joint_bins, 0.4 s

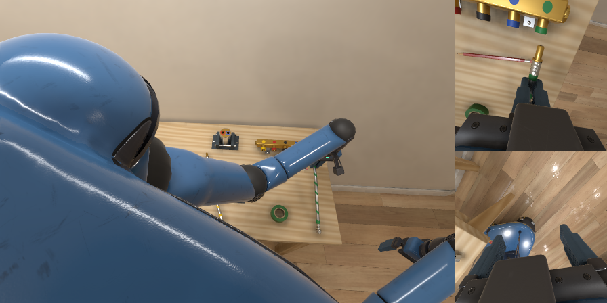R joints 15 9 99 0 -108 -15, 473 -321 82, 0 0 -100, 0 -100 0, 94. L joints -19 29 70 -1 -99 59, 582 48 88, 1 1 -100, 65 -76 0, 10. Torso joints 751. Base. Head 42 60. Camera 80 44 840, 37 33 -87, 67 -75 0

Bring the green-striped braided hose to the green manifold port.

128 128 128 128 128 128 255 128 127 114 128 143 128 0 128 128 128 128 128 128
